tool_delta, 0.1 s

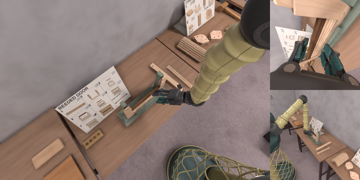R 124 758 273, -73 63 26, 44 73 -51, 50. Base. Camera 952, -3 92 39, 100 3 0

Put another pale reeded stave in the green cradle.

R523517471494499493499 B500500500
